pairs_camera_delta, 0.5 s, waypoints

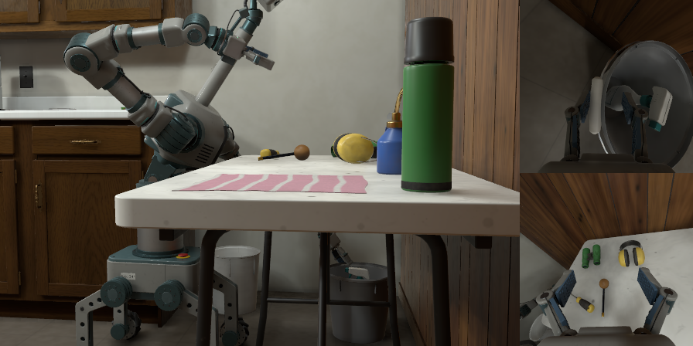R 27 -304 1563, 90 34 28, 15 37 -92, 96. L 364 381 2417, 58 81 -8, 29 -30 -91, 52. Base. Camera 842, 0 -100 -8

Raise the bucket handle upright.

R: position x=+1 y=+0 z=+0 rotation rx=+0.1 ry=-0.1 rz=+0.2 | L: position x=+7 y=-71 z=-32 rotation rx=+5.8 ry=+0.1 rz=+1.7 grip=-29 | base forward=+0 left=+0 turn_left=+0.0
